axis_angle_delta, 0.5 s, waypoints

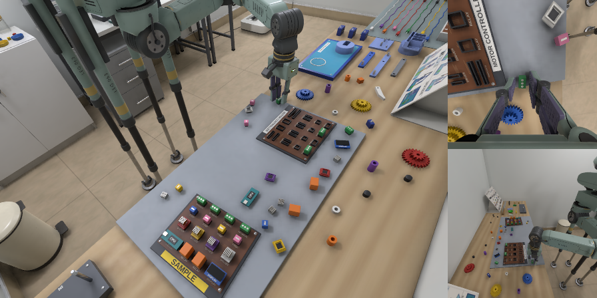R 618 194 38, 0 0 -100, -97 23 0, 26. Base. Camera 931 -441 570, -47 47 -75, 78 61 -10

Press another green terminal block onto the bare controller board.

position: 0.0 0.0 0.0; rotation: 0.63 -0.74 0.22 0.1; gripper: 0.6
